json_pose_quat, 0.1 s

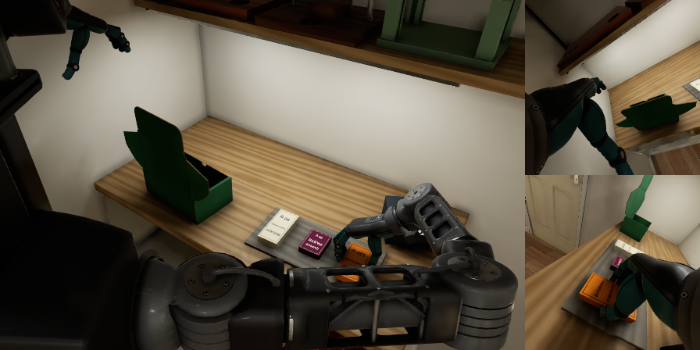R 403 -506 28, -16 14 -98, 45 89 5, 52, tips 15 12 125, 21 79 126, 4 79 125, -13 79 122. L 560 65 429, 0 0 -100, -91 40 0, 96, tips 15 36 106, 21 -130 107, 4 -130 108, -13 -130 104. Base. Camera -278 -326 778, 80 4 -60, 5 -100 0
{"right": {"position": [0.403, -0.506, 0.028], "rotation": [0.093, -0.229, -0.968, -0.050], "gripper": 0.052, "thumb": [0.015, 0.012, 0.125], "index": [0.021, 0.079, 0.126], "middle": [0.004, 0.079, 0.125], "ring": [-0.013, 0.079, 0.122]}, "left": {"position": [0.560, 0.065, 0.429], "rotation": [0.000, -0.546, 0.838, -0.002], "gripper": 0.096, "thumb": [0.015, 0.036, 0.106], "index": [0.021, -0.130, 0.107], "middle": [0.004, -0.130, 0.108], "ring": [-0.013, -0.130, 0.104]}, "base": [0.000, 0.000, 0.000]}

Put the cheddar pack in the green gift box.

{"right": {"position": [0.402, -0.505, 0.028], "gripper": 0.036, "thumb": [0.016, 0.037, 0.121], "index": [0.021, 0.066, 0.123], "middle": [0.004, 0.070, 0.123], "ring": [-0.013, 0.075, 0.121]}, "left": {"thumb": [0.015, 0.037, 0.106]}}
